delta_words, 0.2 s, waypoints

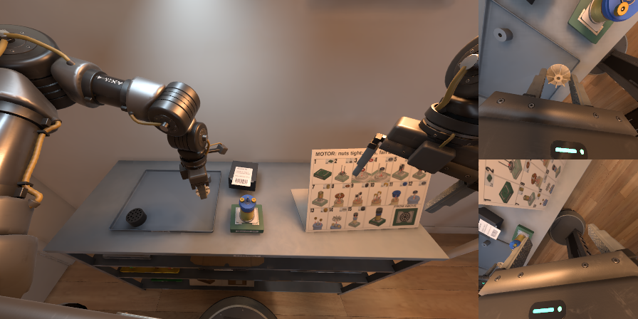R 299 248 195, 0 100 0, 70 0 -71, 110. L -122 425 322, 0 100 0, 31 0 -95, 45. Base. Camera 587, 0 67 74, 100 0 0

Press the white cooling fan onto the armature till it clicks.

R right 0 L right 52 up 14 near 9 tipaway 0 close 10 B500500500
